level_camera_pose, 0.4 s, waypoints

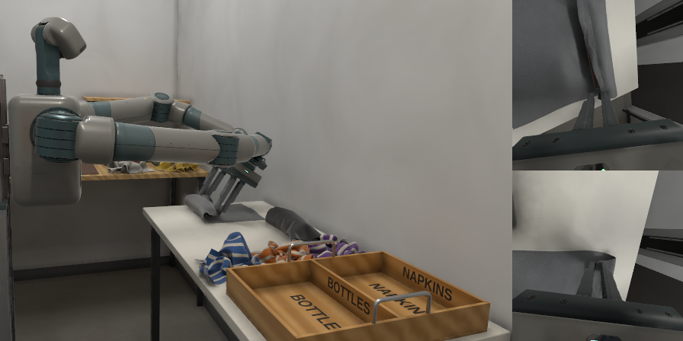R -107 397 1657, -49 85 -20, -79 -53 -32, 16. L -185 397 1848, -49 85 -19, -79 -53 -32, 16. Base. Camera 445, 1 16 99, 100 -4 0
R473599664451585480421447468016 L454599712451585481421447468016 B500500500

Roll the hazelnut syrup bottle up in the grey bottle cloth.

R474598665452586480420448469019 L454598712452586481420448468019
